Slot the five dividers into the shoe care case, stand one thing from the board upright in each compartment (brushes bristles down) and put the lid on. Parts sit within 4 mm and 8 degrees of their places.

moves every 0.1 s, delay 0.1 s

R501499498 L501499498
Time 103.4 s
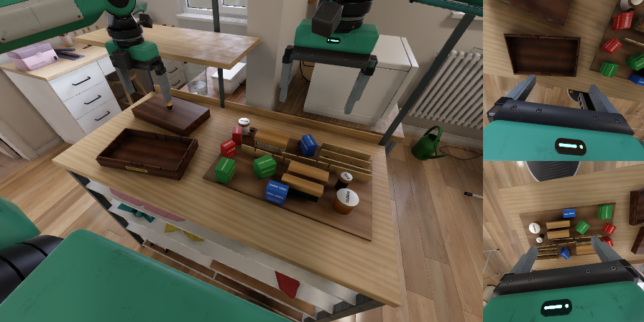C547 R537552335500600500406500535110e614511283 L439570373501600499594499465110e370529312 E520547

B500503501
B499510503
B498520507
B498530510
B497539513
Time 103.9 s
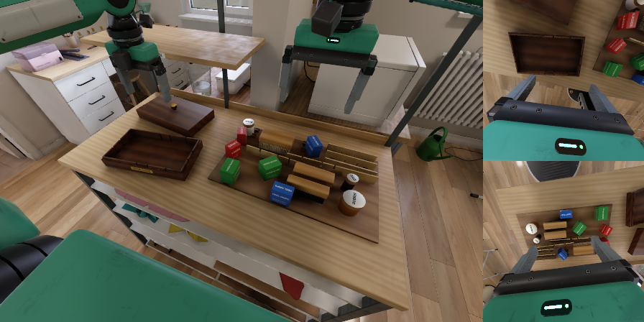C547 R537552335500600500406500535110e612511283 L438570373500600499594500465110e369529313 E520547

B496547516
B495554519
B495560521
L499499499 B494564522
B493567523
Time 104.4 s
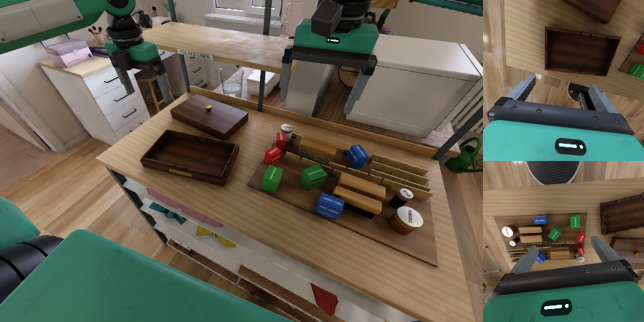C547 R537552335500600500406500535110e613511283 L439570373500600499594499465110e370529312 E520547

B493568523
B494568523
B494565523
B495561521
B495556519
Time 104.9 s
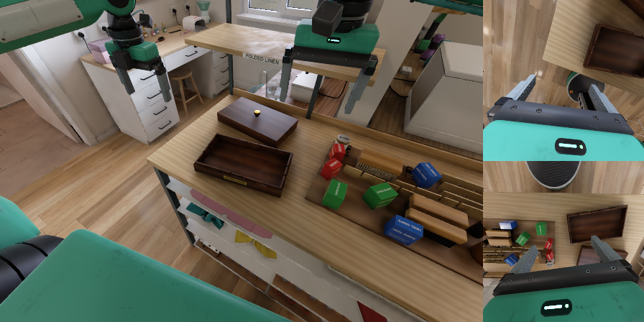C547 R538552335501600500406501535110e615511282 L439571373501600499594499465110e371529312 E520547

B496550517
B496542515
B497532511
B498522508
B499512504
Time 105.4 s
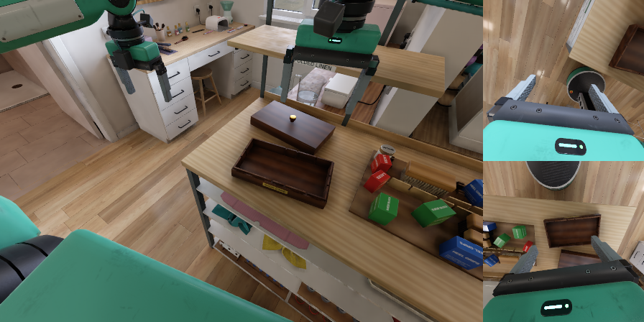C547 R538551335501600500406501535110e616511282 L440571373501600499594499465110e372528312 E520547

hold
hold
hold
hold
hold
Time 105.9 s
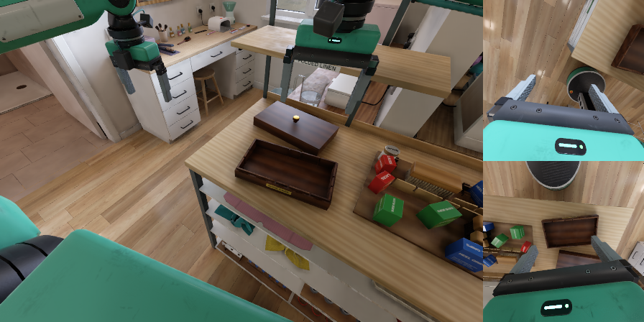C547 R537552335500600500406500535110e613511283 L439570373500600499594499465110e370529313 E520547

R500499499 E492499
E468494
E435488
E402482
E380479
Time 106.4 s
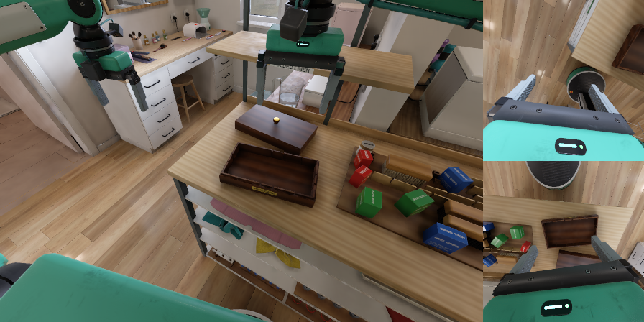C545 R515552340500600500401500515110e600512304 L410571357501600499599499485110e356529283 E508545

E376478
E390481
E421486
hold
hold
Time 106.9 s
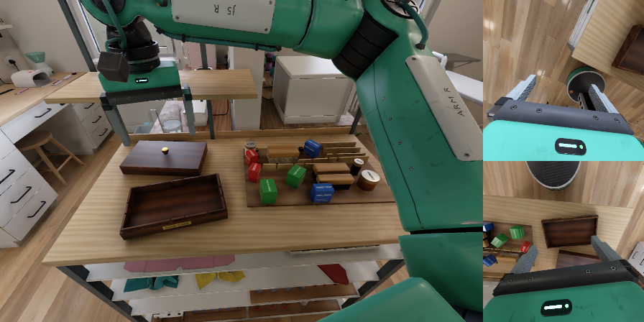C539 R458554330500600500407500464110e550514342 L359573293501600500593499537110e348532202 E479539

hold
hold
hold
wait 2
R502493499
R503488500500501500500
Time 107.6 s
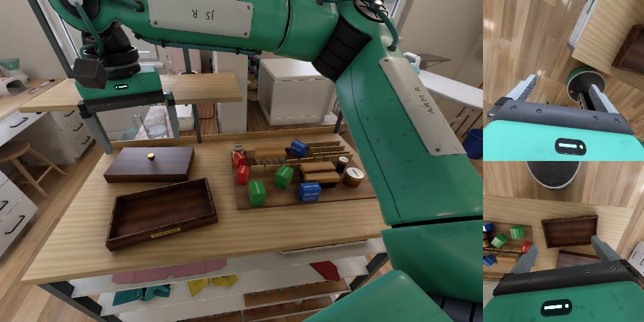C539 R456554329500600500408501462110e547513342 L357574290501600500592499539110e349532198 E477539

R511493505500504500500
R519502510500509500500
R523508512500514501500
R521510511500518501500
R519511510500520500500
